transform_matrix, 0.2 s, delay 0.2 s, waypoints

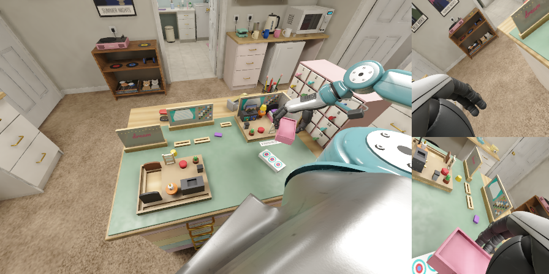R 218 -528 165, 0 0 -100, 93 38 0, 49, tips 15 15 124, 24 79 125, 6 79 125. L 418 299 196, 0 -1 -100, -94 35 -1, 60, tips 15 -9 125, 24 -84 125, 7 -84 125. Base. Head -42 47. Camera 124 -53 532, 51 -46 -73, -67 -74 0
right matrix: -0.380 0.925 -0.001 0.218 0.925 0.380 -0.001 -0.528 0.000 -0.001 -1.000 0.165; gripper: 0.049; thumb: 0.015 0.015 0.124; index: 0.024 0.079 0.125; middle: 0.006 0.079 0.125
left matrix: -0.348 -0.937 0.004 0.418 -0.937 0.348 -0.009 0.299 0.007 -0.007 -1.000 0.196; gripper: 0.060; thumb: 0.015 -0.009 0.125; index: 0.024 -0.084 0.125; middle: 0.007 -0.084 0.125
base: 0.000 0.000 0.000
head: -0.735 0.822

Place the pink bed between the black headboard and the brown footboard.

right matrix: -0.443 0.896 -0.001 0.250 0.896 0.443 -0.001 -0.491 0.000 -0.001 -1.000 0.183; gripper: 0.035; thumb: 0.016 0.030 0.122; index: 0.023 0.070 0.124; middle: 0.006 0.070 0.123
left matrix: -0.348 -0.937 0.004 0.418 -0.937 0.348 -0.009 0.300 0.007 -0.007 -1.000 0.195; gripper: 0.059; thumb: 0.015 -0.010 0.125; middle: 0.007 -0.083 0.125
head: -0.747 0.821
